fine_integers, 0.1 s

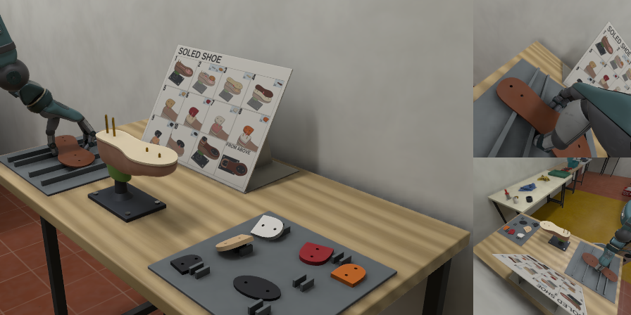R 160 491 808, -1 0 -100, 24 97 0, 61, tips 15 9 124, 21 85 125, 4 85 125. Base. Camera 1411 -69 1306, -69 62 -37, 67 74 0
16044,49125,80771,-3806,-31106,-42,6084,1545,883,12438,2098,8463,12530,422,8470,12522,0,0,0

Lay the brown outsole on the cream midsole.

16045,49120,80779,-3793,-31098,-42,5240,1543,1315,12438,2098,7970,12531,422,7979,12522,-12,0,-2
